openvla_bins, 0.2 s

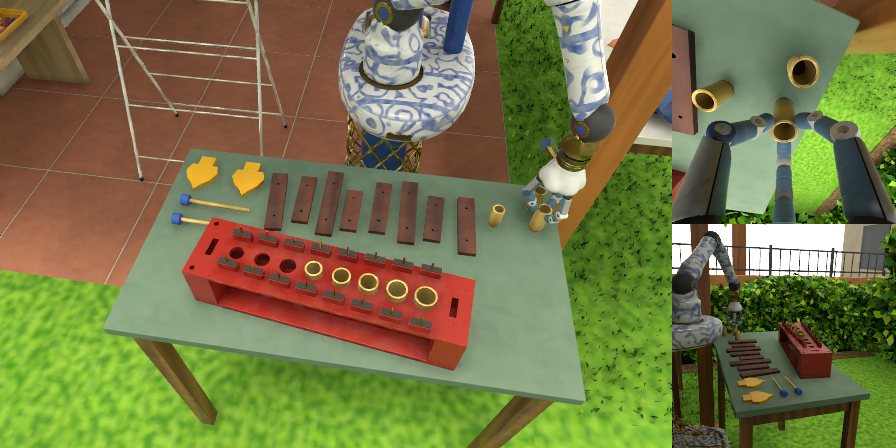R 472 -34 1069, 0 61 79, 93 28 -22, 27, tips 0 -21 146, 19 11 147, -19 11 146. Base. Camera 901, 0 -61 -79

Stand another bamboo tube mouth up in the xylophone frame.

128 128 128 128 128 128 21 128 129 127 126 128 127 130 127 127 128 128 128
